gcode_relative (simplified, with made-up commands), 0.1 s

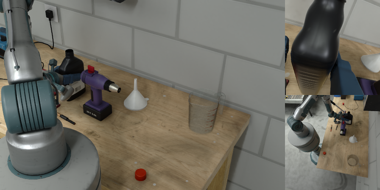R 642 17 986, 77 -54 -33, -57 -82 1, 90. Camera -729 -310 1846, 82 3 -57, 4 -100 1

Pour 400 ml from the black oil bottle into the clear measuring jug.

G91 G1 X0.7 Y0.1 Z-0.5
